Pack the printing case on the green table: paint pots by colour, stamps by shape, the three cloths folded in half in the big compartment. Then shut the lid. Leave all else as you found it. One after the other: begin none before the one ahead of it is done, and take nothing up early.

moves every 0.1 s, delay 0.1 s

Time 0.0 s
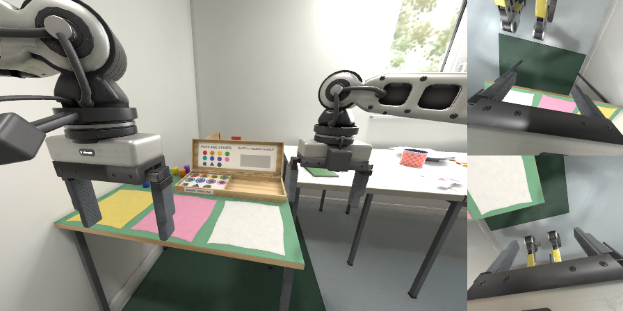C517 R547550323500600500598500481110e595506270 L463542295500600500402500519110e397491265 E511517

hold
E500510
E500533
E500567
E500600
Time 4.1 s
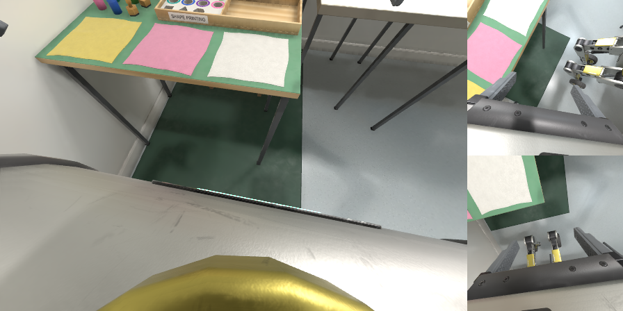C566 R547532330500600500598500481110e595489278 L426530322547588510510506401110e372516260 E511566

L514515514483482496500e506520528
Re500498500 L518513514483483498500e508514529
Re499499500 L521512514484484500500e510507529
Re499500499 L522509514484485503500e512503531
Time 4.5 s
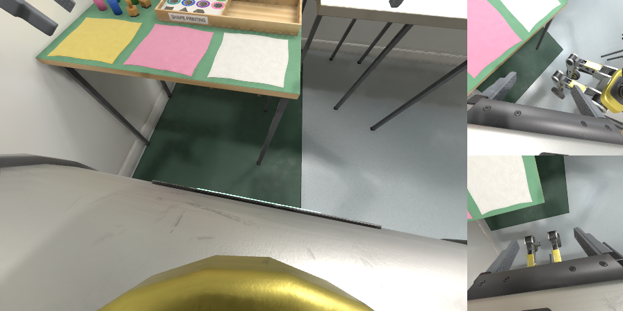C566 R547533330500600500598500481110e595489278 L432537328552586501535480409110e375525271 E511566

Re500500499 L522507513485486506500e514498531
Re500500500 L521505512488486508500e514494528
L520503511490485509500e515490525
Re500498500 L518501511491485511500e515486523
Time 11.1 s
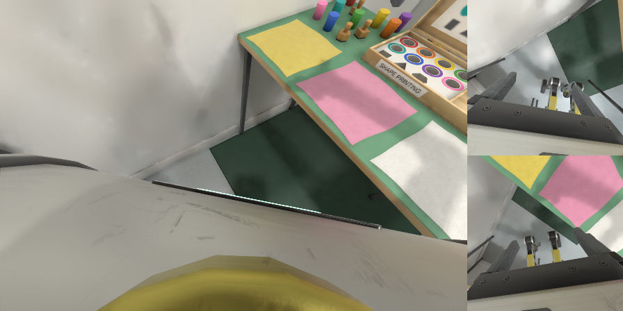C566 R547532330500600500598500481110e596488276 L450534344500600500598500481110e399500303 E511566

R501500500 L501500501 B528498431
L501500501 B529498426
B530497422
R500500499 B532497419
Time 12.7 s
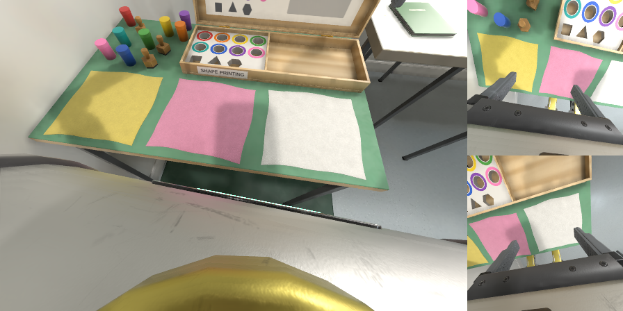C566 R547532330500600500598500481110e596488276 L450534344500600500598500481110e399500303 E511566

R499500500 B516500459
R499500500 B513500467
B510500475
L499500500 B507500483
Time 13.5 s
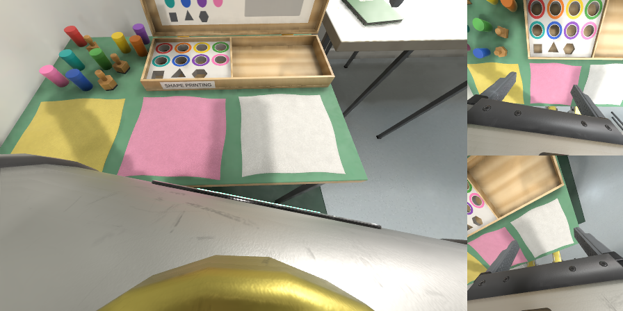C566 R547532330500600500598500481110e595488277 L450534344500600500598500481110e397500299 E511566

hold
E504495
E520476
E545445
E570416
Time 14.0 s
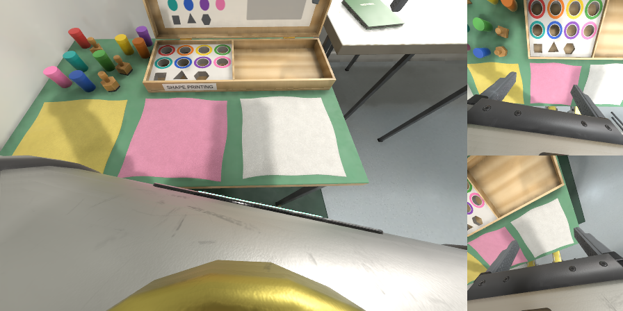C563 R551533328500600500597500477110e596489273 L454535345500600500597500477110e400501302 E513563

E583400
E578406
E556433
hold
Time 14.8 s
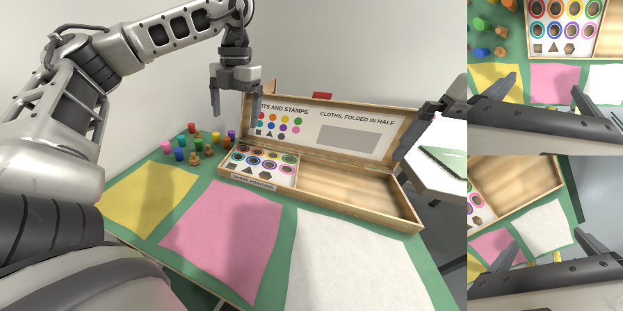C536 R583542295500600500581500441110e604498226 L501544348500600500581500441110e434510330 E536536

hold
L497501505502499499497
L494503511503498498490
L490505518505496497500
L488506523507495496490
L485507529510494495500
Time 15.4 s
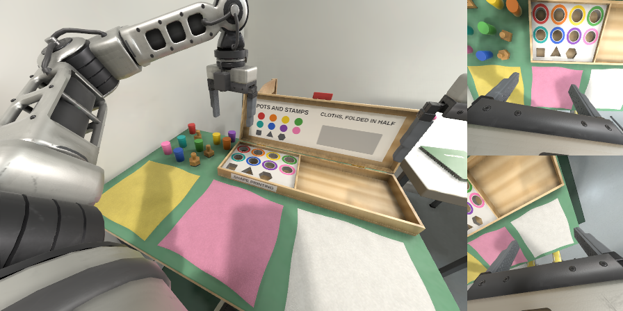C536 R583542295500600500581500441110e604498226 L498545354503600506583501444090e429513329 E536536

L482508535511493495490
L480509537512492494500
L480509538512492494490
L480508537512492494500
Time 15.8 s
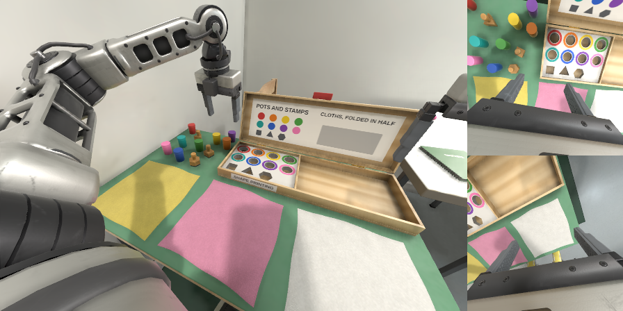C536 R583542295500600500581500441110e604498226 L490549368510597523589502454070e421518327 E536536

L481508536512492494493
L483507532510493495500
L486505526509494496497
L489504520507496497500
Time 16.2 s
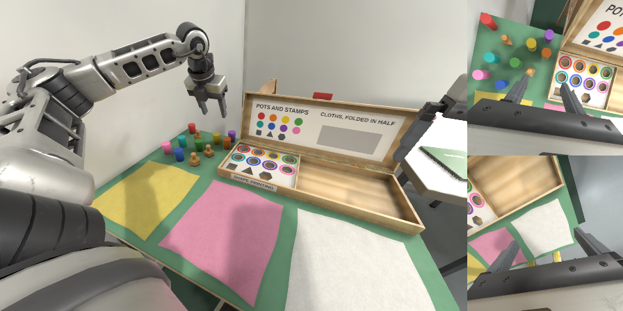C536 R583542295500600500581500441110e604498226 L483552381514592537593501463063e417522325 E536536

L492503514505497497500
L496501507
L499500502
L500500500
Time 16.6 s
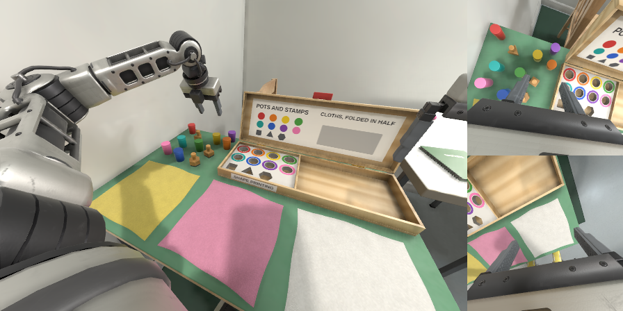C536 R583542295500600500581500441110e604498226 L480553388515588544595500467060e414524324 E536536

hold
L500501500
L497505502500499500500
L493510504500498500497
L488516507501498500500
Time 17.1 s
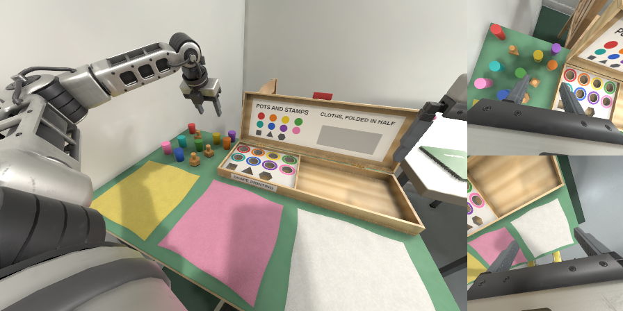C536 R583542295500600500581500441110e604498226 L478555389515588545595500469058e413525323 E536536

L485521509501497500500
L481527512501496500500
L478531515501496500500
L476533516501495500500
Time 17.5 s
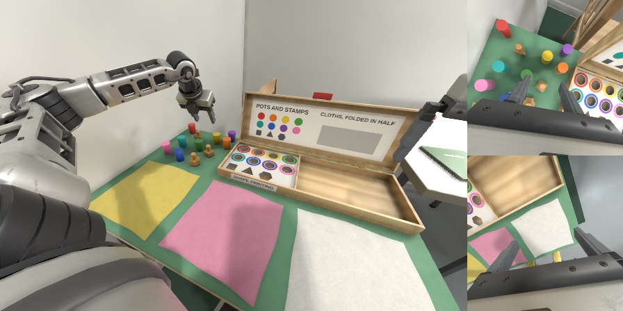C536 R583542295500600500581500441110e604498226 L470566394513588547596500473057e410529321 E536536

L476534514501495500497
L480536512502496500500
L486536509e497505497
L493534504500499499500e499502499
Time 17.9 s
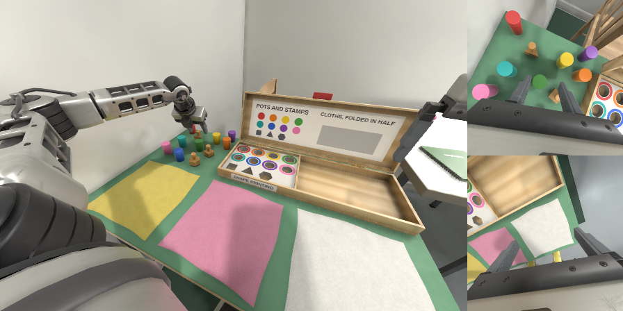C536 R583542295500600500581500441110e604498226 L463579399510587549598501479054e408531320 E536536

L497529501500499499500
L499524500
L500516500
L500508500
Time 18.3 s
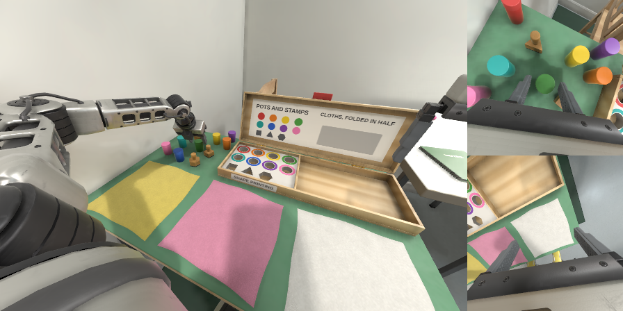C536 R583543295500600500581500441110e604498226 L461592399510587549598500480054e408533320 E536536

hold
hold
L501500500
L501500500500500500495
hold
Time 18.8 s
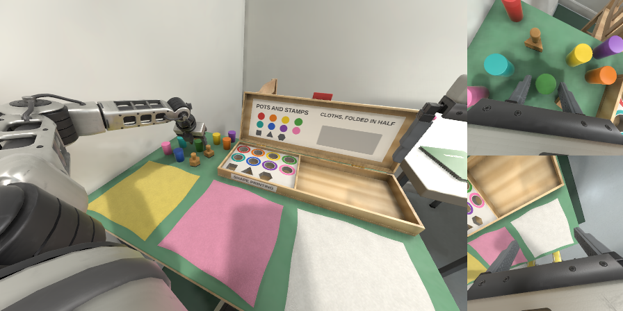C536 R583543295500600500581500441110e604498226 L462592399510587549598500480054e408533320 E536536

L500500500500500500495
hold
L500500500500500500495
hold
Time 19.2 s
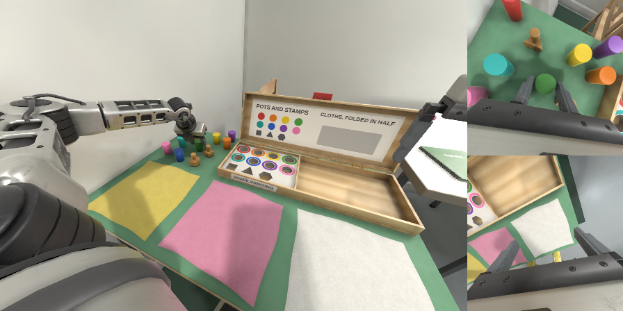C536 R583543295500600500581500441110e604498226 L462592399510587549598500480039e408533320 E536536

L500500500500500500495
hold
L500500500500500500495
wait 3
L500494500
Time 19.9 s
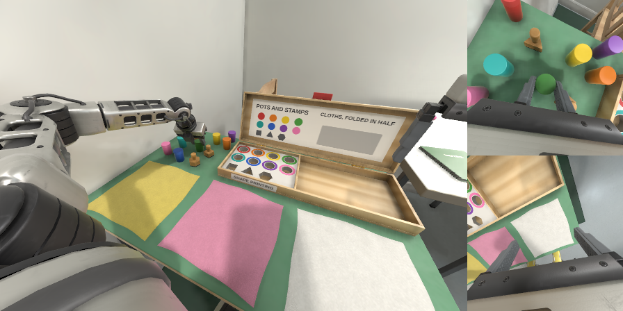C536 R583543295500600500581500441110e604498226 L462592399510587549598500480037e408533320 E536536

L500487500
L500478500
L501473500
L504469499
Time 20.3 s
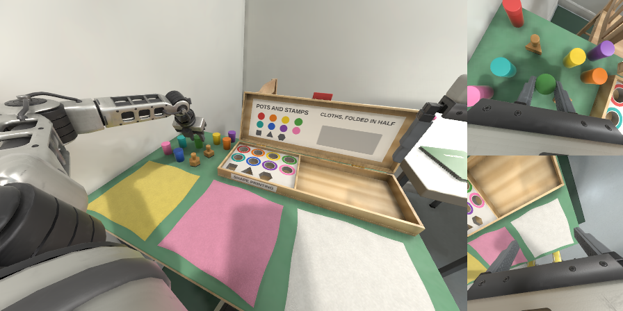C536 R583543295500600500581500441110e604498226 L462584399510587549598500480037e407532319 E536536

L510469497500501500500
L523479493500503500500
L535491490500505500500
L541499489500506501500e517491512
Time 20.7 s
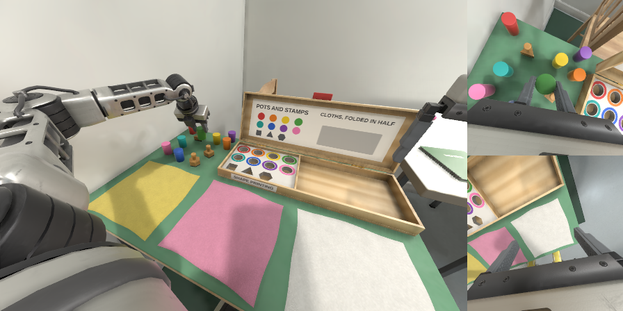C536 R583543295500600500581500441110e604498226 L471575397512587548597500476037e410530322 E536536

L542500488500506500500
L543499488500505500500
L543500488500505500500
L543500487500506500500
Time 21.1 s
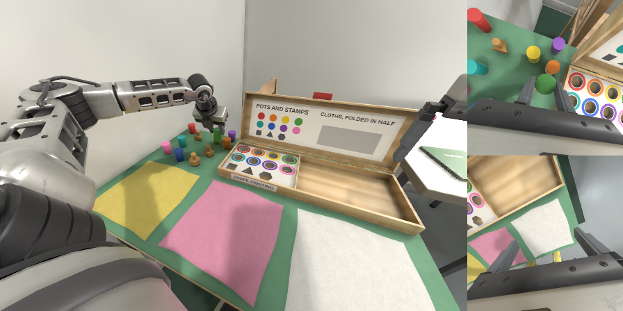C536 R583542295500600500581500441110e604498226 L486575392515587547595501469037e417527326 E536536

L543500487500506499500
L543500488500506499500
L542501488500506500500e528493511
L543500487500506500500e530492510
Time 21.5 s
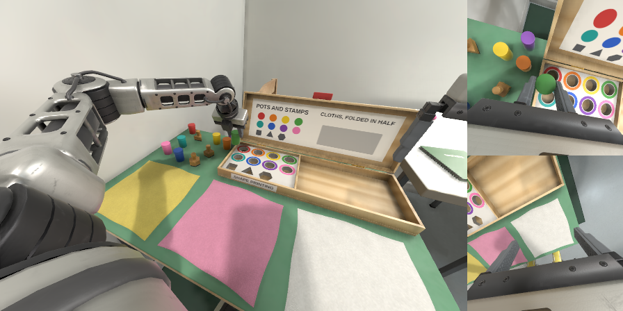C536 R583542295500600500581500441110e604498226 L507576386520587545592500460037e430525332 E536536

L543499488500505500500
L542500488500505500500
L542500488500505499500
L542499487500506499500
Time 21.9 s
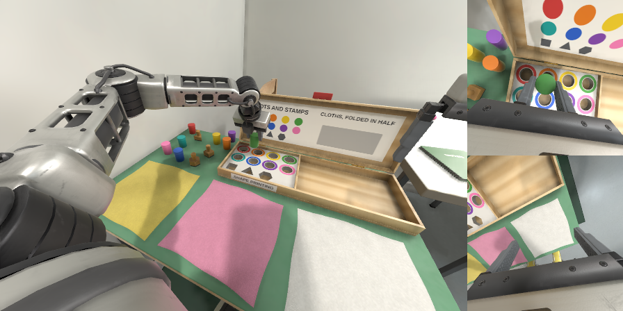C536 R583542295500600500581500441110e604498226 L525575381523587544588500453037e444523335 E536536

L543500487500506500500
L543500487501506500500
L542500488501506500500e535497500
L540501488500505500500e534496498
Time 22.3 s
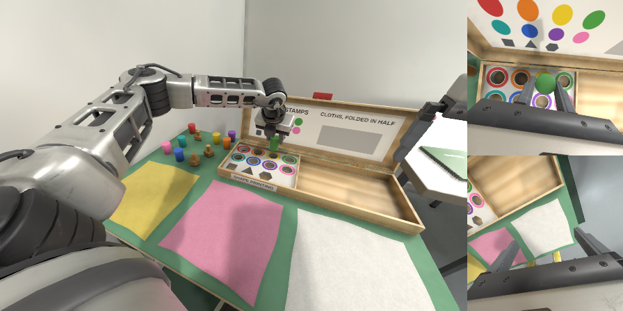C536 R583542295500600500581500441110e604498226 L543576375527587542584500445037e458522336 E536536

L537504489500505500500
L526512492
L514517496500502499500
L504517499
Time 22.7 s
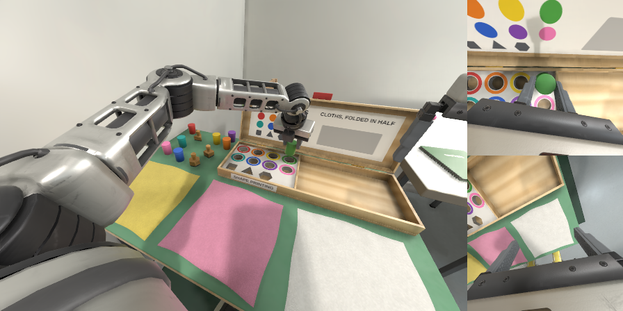C536 R583542295500600500581500441110e604498226 L555580372529587540581500441037e469524336 E536536

L500515500
L500509500
L500503500
hold
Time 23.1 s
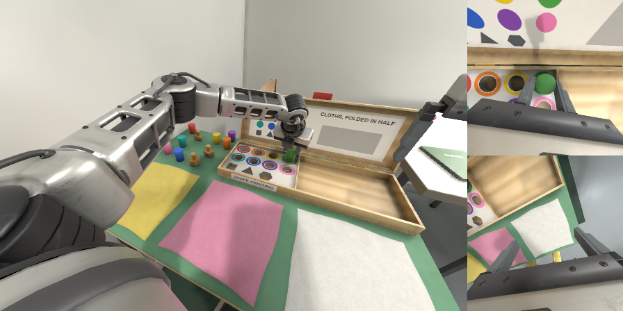C536 R583542295500600500581500441110e604498226 L555584372530587540581500441037e469526336 E536536

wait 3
L500500501
L501502502
L501504502
L500505500
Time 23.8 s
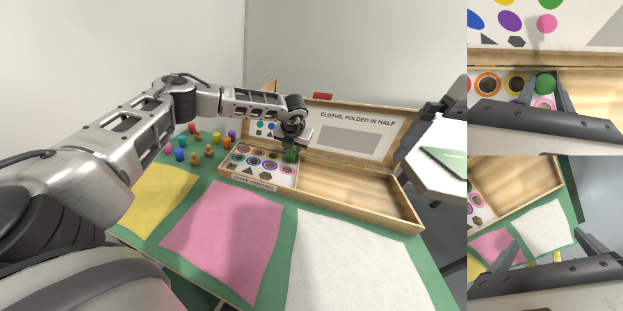C536 R583542295500600500581500441110e604498226 L555585372530587540581500441037e469526336 E536536

L500506500
L500506500
L500506500
L500506500
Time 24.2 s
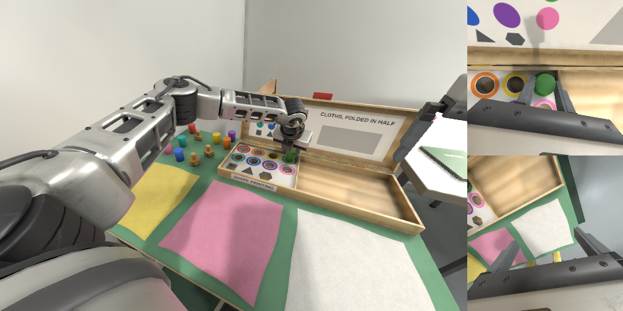C536 R583542295500600500581500441110e604498226 L555587372530587540581500441037e469527336 E536536

L500506500
L500505500
L500505500
L500505500
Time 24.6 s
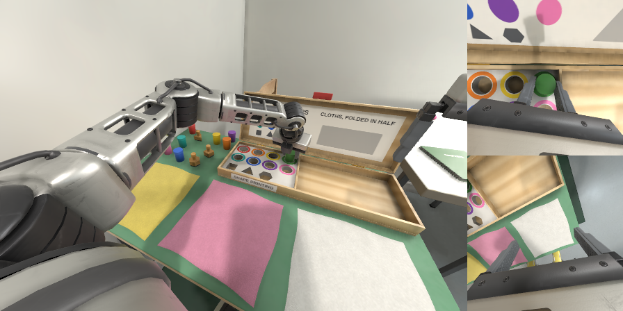C536 R583542295500600500581500441110e604498226 L555590372530587540581500441037e470529336 E536536

L500504500
hold
hold
L500503500500500501510
hold
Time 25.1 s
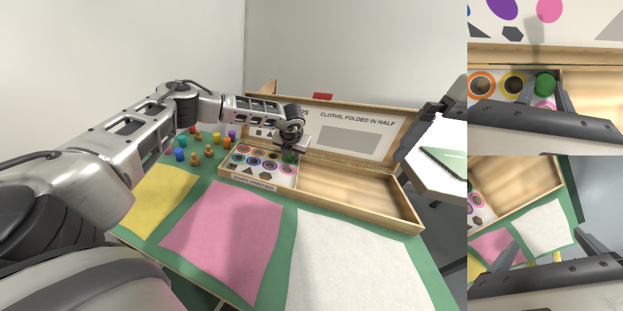C536 R583542295500600500581500441110e604498226 L555590373530586541581500441037e470529336 E536536

hold
hold
hold
hold
L500493499
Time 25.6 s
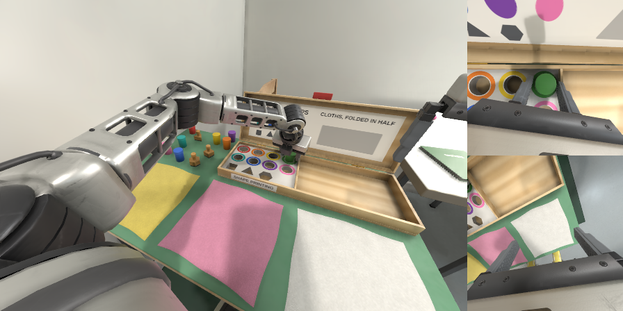C536 R583542295500600500581500441110e604498226 L555591372529587541581500441047e470529336 E536536

L500486499
L499478500
L497474501
L488474501500497500500
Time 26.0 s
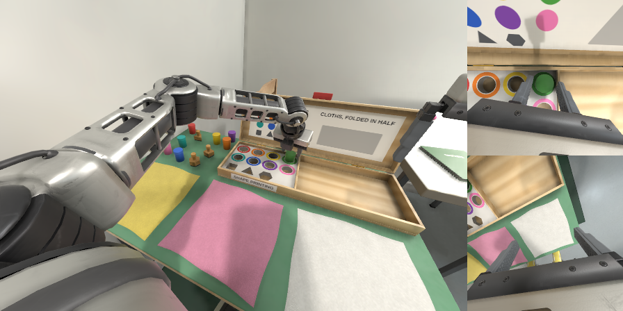C536 R583542295500600500581500441110e604498226 L555583372529587541581500441047e469526336 E536536

L477480502500495500500
L466489503500493500500
L458497504500492500500
L454501504500491500500e461496499
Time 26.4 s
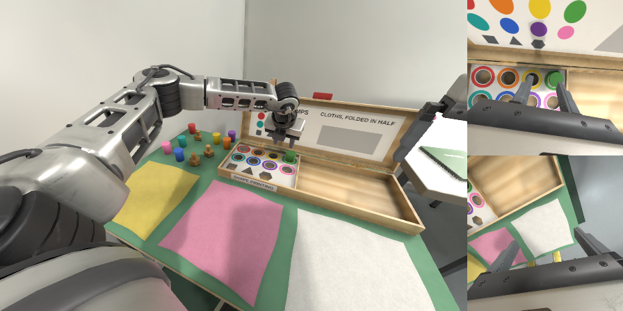C536 R583542295500600500581500441110e604498226 L544577373526586543585500448047e461523336 E536536

L453501504499491500503
L453500503499491500500
L453501504500491500500
L453501504500491500500
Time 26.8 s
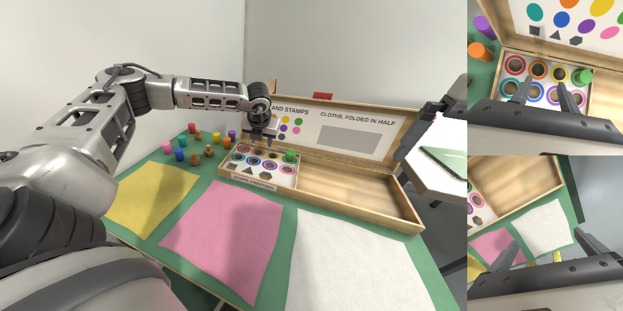C536 R583542295500600500581500441110e604498226 L524577375520587546591500459050e444522336 E536536

L454501504500491500500
L453501503500491501500
L453501503500492501500
L453501504500491500500e468504485
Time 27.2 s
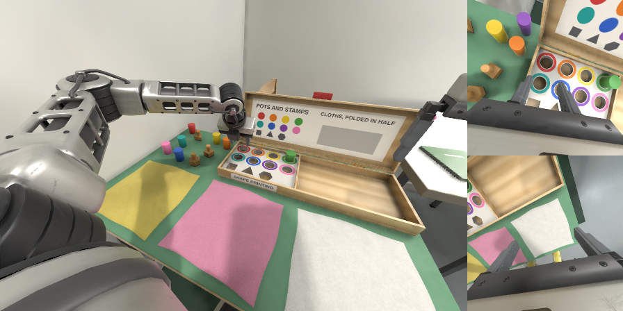C536 R583542295500600500581500441110e604498226 L501578377513586548596500473050e425525330 E536536

L454500504500491500500
L454500503499491500500
L453501503499491500503
L453501503500491500500
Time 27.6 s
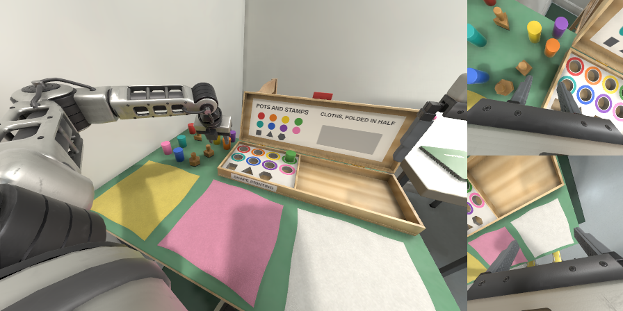C536 R583542295500600500581500441110e604498226 L481578378508587549599499486053e411529322 E536536

L454501504500491501500
L454501504500491501500
L453500504500491500500
L453501503500491500500
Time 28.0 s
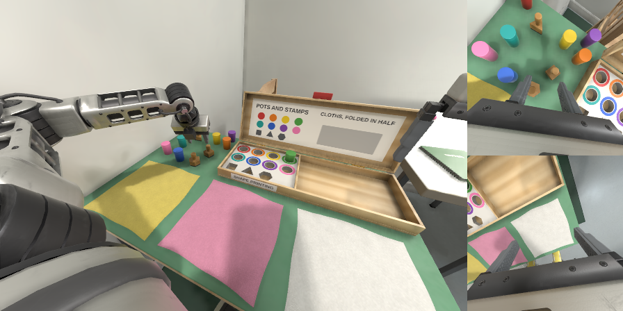C536 R583542295500600500581500441110e604498226 L464578380501587550600500498053e403532315 E536536

L455502503500491500500
L462509502500493500500
L470516502500495500500
L483523501500497501500
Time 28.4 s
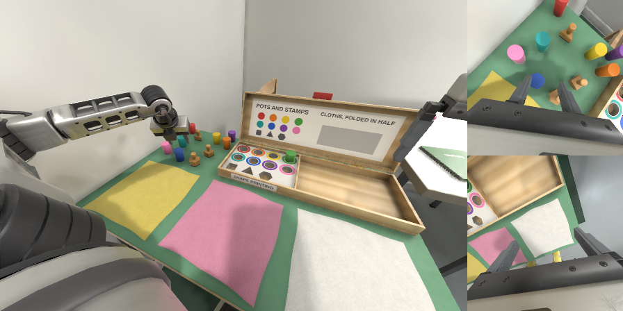C536 R583542295500600500581500441110e604498226 L446581381496587550600499509053e395537306 E536536

L494527500
L500524500
L501518500
L501509500
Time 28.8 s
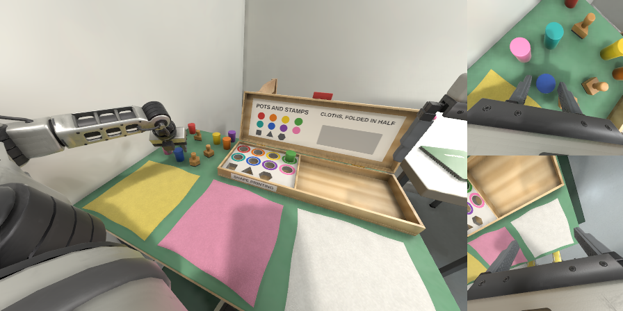C536 R583542295500600500581500441110e604498226 L444591381495587550599500511053e394537304 E536536

L500503500
hold
hold
L500500500500500500495
hold
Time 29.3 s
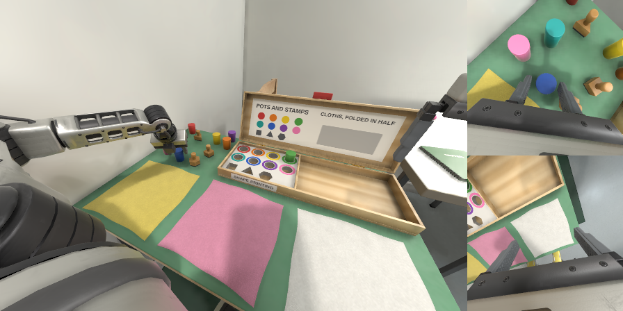C536 R583542295500600500581500441110e604498226 L444592381495587550599500511048e394537305 E536536

L500500500500500500495
hold
L500500500500500500495
hold
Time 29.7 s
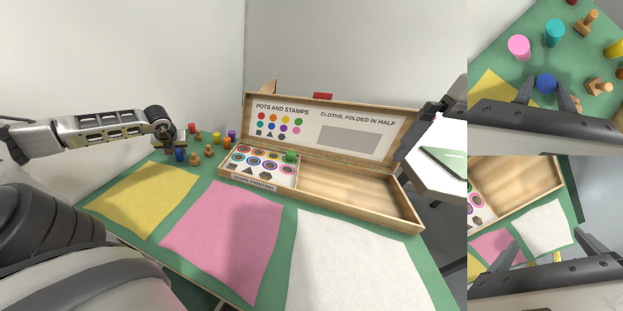C536 R583542295500600500581500441110e604498226 L444592381495587550599500511038e394537305 E536536

L500500500500500500495
hold
L500500500500500500495
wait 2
L500493500
L500486500
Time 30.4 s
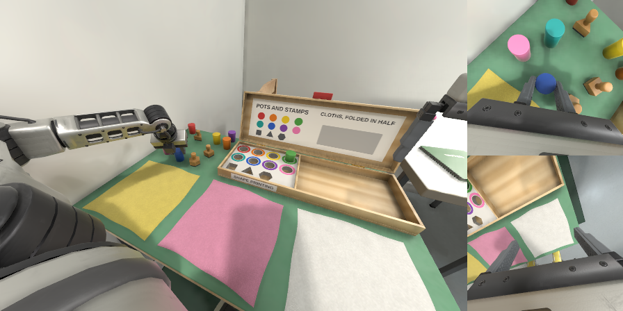C536 R583542295500600500581500441110e604498226 L444592381495587550599500511037e394537305 E536536

L500477500
L501471500
L506468499500501500500
L514470498500503500500
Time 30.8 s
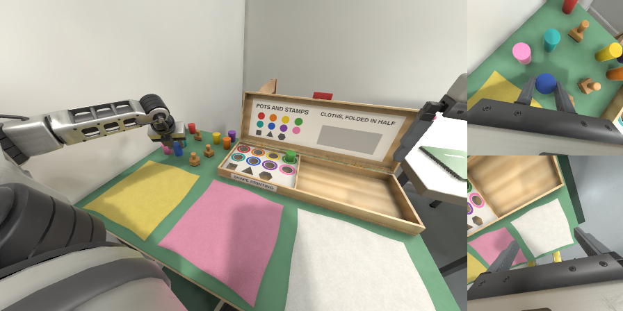C536 R583542295500600500581500441110e604498226 L444582381495587550599500511037e394537305 E536536

L528481497500505500500
L541493495500508500500
L547499494500509500500
L547500494500510500500
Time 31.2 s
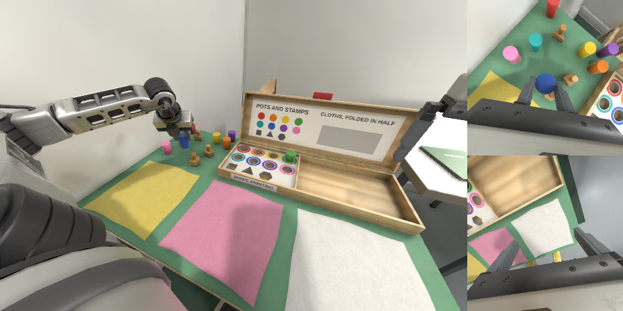C536 R583542295500600500581500441110e604498226 L455575379498587550600500503037e398535309 E536536

Re500500501 L548500494500510500500e521487521
L548500494500509499500
L548498494500509499500
L547500493500510500500
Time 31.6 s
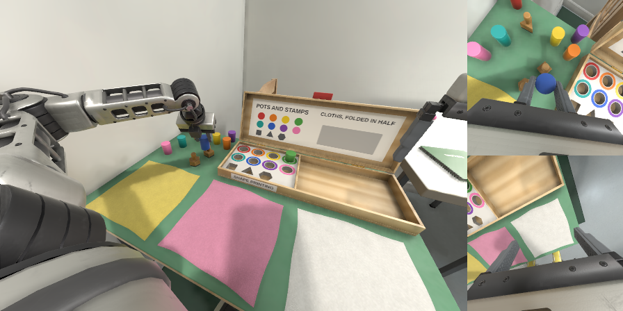C536 R583542295500600500581500441110e604498227 L478575376506587549599500488037e410529321 E536536

L547500494500510500500
L547500494500509500500
L548500493500509499500e533490517
L548499493500510499500e534489515
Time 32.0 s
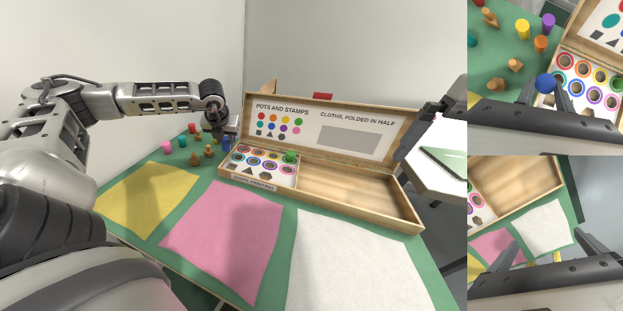C536 R583542295500600500581500441110e604498226 L498575374513587548597500474037e423525329 E536536

L547500494500510500500
L543502494500509500500
L531510496501506499500
L516516498501503499500
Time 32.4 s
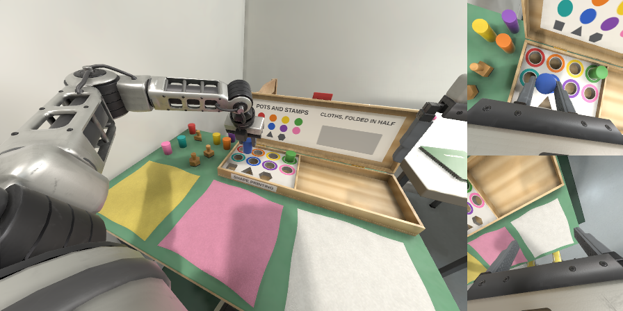C536 R583542295500600500581500441110e604498226 L517576371519587546592500461037e436523334 E536536

L506519499
L502515500500501500500
L500509500
hold
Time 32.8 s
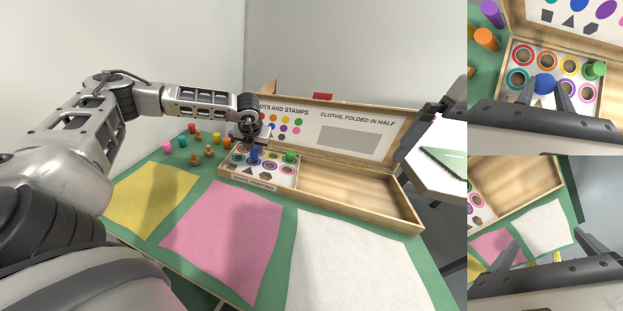C536 R583542295500600500581500441110e604498226 L520583371521586546591500459037e438525335 E536536

hold
hold
L499500499
L499501498
L499503498
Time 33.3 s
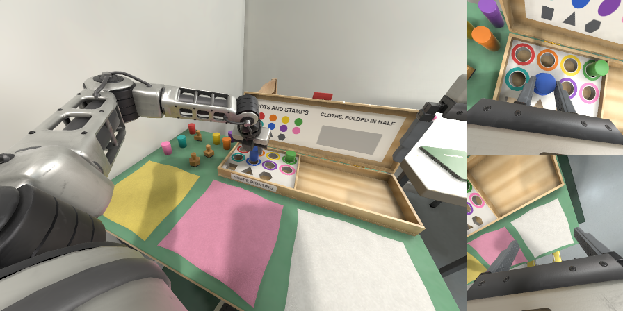C536 R583542295500600500581500441110e604498226 L519584370521586546591500459037e437525335 E536536

L499505499
L500505500
L500505500
L500505500
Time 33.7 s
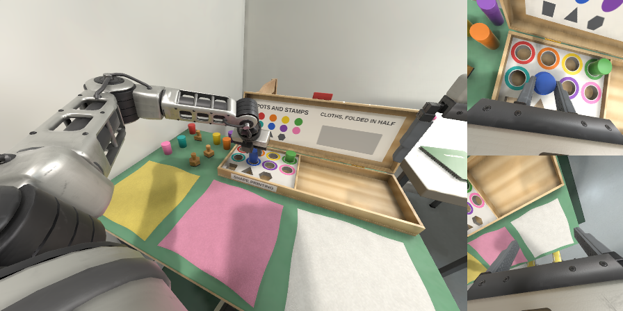C536 R583542295500600500581500441110e604498226 L519586370521586546591500459037e437526335 E536536

L500506500
L500506500
L500506500
L500505499
